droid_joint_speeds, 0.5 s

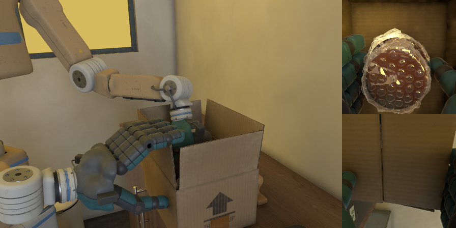R joints 14 -4 69 84 -49 -93, 614 36 185, 57 81 -12, 7 9 99, 146, tips 0 -88 180, 43 85 183, 14 85 183, -14 85 183, -43 85 183. L joints 30 7 63 -158 74 -129, 636 175 64, 28 -25 -93, -68 -74 0, 99, tips 0 62 180, 43 -63 183, 14 -63 183, -14 -63 183, -43 -63 183. Torso joints 682. Camera 866 -414 472, -42 85 -31, 90 43 -4

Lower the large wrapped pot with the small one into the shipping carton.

[0.01, 0.00, -0.01, 0.00, 0.00, 0.00, 0.09, 0.000, 0.000, 0.000, 0.000, 0.000, 0.000, 0.000, -0.002, 0.002, 0.000, -0.002, 0.002, 0.000, -0.002, 0.002, 0.02, 0.00, -0.09, 0.01, -0.06, -0.02, 0.46, 0.000, 0.014, 0.002, 0.000, -0.006, 0.000, 0.000, -0.007, 0.000, 0.000, -0.007, 0.000, 0.000, -0.006, 0.000, 0.000]
